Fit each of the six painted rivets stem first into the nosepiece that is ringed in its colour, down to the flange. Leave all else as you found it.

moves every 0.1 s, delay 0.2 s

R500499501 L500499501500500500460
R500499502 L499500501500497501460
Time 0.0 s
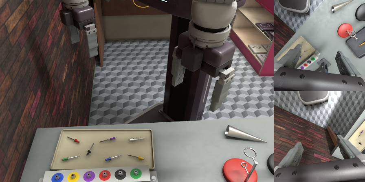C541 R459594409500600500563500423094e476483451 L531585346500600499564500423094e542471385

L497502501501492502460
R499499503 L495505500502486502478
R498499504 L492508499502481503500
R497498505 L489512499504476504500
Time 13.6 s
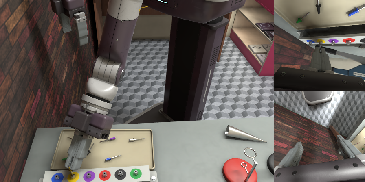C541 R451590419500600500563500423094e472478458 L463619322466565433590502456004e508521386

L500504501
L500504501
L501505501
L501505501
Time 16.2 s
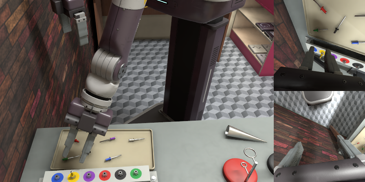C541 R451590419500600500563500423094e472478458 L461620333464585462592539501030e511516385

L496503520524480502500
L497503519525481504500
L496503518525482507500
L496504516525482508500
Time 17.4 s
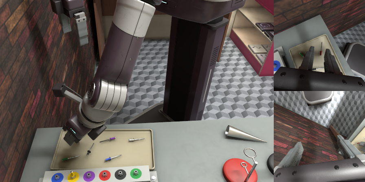C541 R451590419500600500563500423094e472478458 L456626351449582527550503586030e512526372

hold
hold
hold
L500499501500500500489
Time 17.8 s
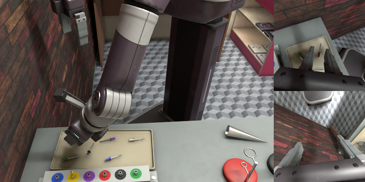C541 R451590419500600500563500423094e472478458 L456626352448581528548500587030e513527371

L501501501
L501503502500501500500
L501504502
L501504502500502501500
L501504501
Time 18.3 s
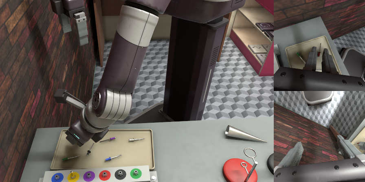C541 R451590419500600500563500423094e472478458 L457628352448580529549500587019e513528371

L500504501
L500503501
L500502501
L501502501
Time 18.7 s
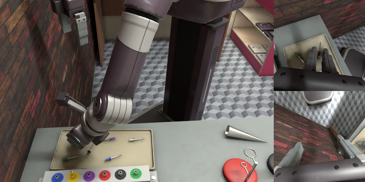C541 R451590419500600500563500423094e472478458 L457630352448580530551500586019e513531371

L501502502
L500502501
L500501501
L501499502
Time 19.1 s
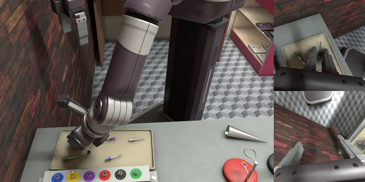C541 R451590419500600500563500423094e472478458 L457631352448580530551500586019e513532371

hold
L500499501
hold
hold
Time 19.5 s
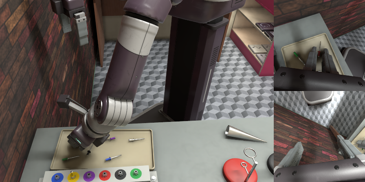C541 R451590419500600500563500423094e472478458 L457631352448580530550500586019e513532371

hold
hold
L500498501499500500482
hold
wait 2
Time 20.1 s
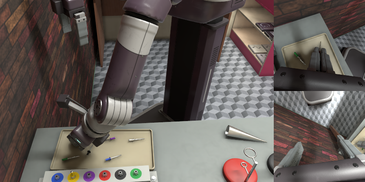C541 R451590419500600500563500423094e472478458 L457631352448580529550501586004e513531371

hold
L500496501
L500493501
L500491501
L500491501
L501494501
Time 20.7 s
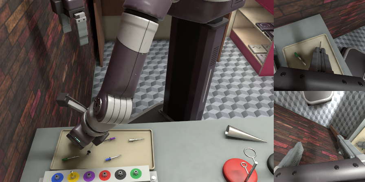C541 R451590419500600500563500423094e472478458 L457629352448580529550501586004e513529371

hold
L500498501
hold
hold
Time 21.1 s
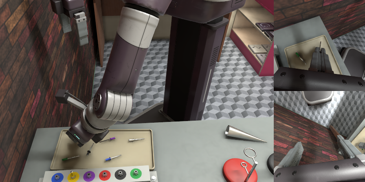C541 R451590419500600500563500423094e472478458 L457627352448580529550501586004e513528371

hold
L502498499496502499504
L504496497491505497500
L506494495486509495500
L508492492481512493500
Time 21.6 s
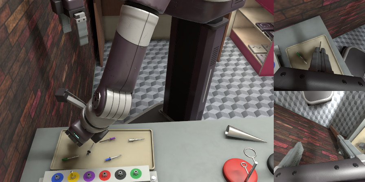C541 R451590419500600500563500423094e472478458 L457627351451583526553505584004e513526372

L511491489477515491500
L512490487474518490500
L514489485473519489500
L515489484474519489500
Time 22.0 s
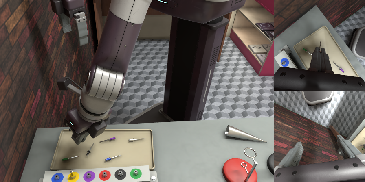C541 R451590419500600500563500423094e472478458 L462623346464593506572523566004e510516376

L516489483474520491500
L517489481473521493500
L517488480474522497500
Re499502500 L518488480475522500500e509489497
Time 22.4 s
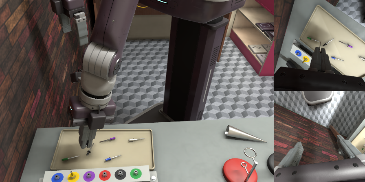C541 R451590419500600500563500423094e472478458 L468619338475594477590532530004e509508380

L521490480475522499500
L519491481474521496500
L516493483473519492500
L514495485473517489500
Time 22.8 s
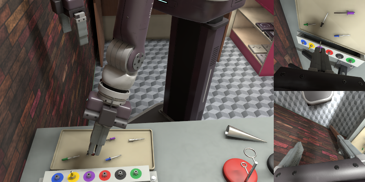C541 R451590419500600500563500423094e472478458 L476615329465581454594532486004e514505379

L511497489477513489500
L508498493482509489500
L505499496488506491500
L503499499493503495500
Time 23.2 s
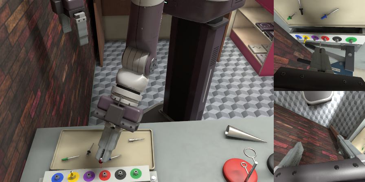C541 R451590419500600500563500423094e472478458 L480613324466567435591505458004e514509379

L502499500496501498500
L501499501
hold
hold
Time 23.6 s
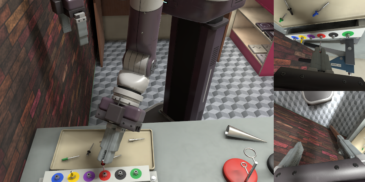C541 R451590419500600500563500423094e472478458 L481614323467565432590501457004e513510379

L500499501
L500501501500500499500
L500502501
L500503501
L500503502
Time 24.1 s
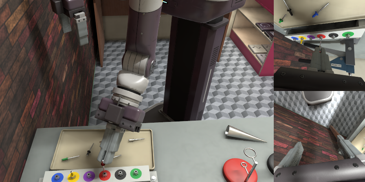C541 R451590419500600500563500423094e472478458 L481614323467566432590500456004e513511379

L500502502
L501501501
hold
L500500501
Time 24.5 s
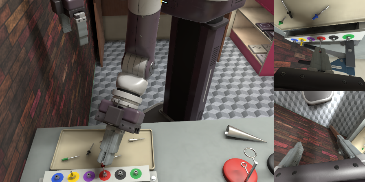C541 R451590419500600500563500423094e472478458 L481616324467566432590500457004e512512379

L500501501
L500501501
L501501501
L501501501
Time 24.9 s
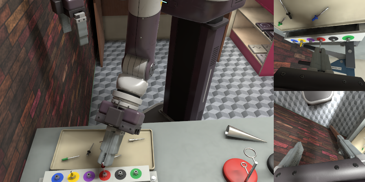C541 R451590419500600500563500423094e472478458 L481617324467566432590500457004e512513379

L500502501
L500503501
L500504501
L501505501
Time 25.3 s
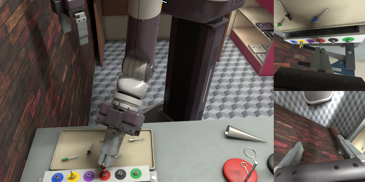C541 R451590419500600500563500423094e472478458 L481618323467566432590500457004e512514378

L500504501
L500504501
L501504501
L501505501
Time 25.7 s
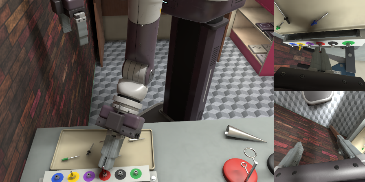C541 R451590419500600500563500423094e472478458 L481621323467566432590500457004e512516378

L500504501
L500504501
L500503502
L501502502
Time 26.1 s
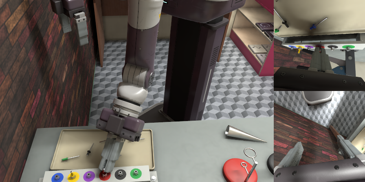C541 R451590419500600500563500423094e472478458 L481623323467566432590500457004e511519377

hold
hold
L500500501501500500516
hold
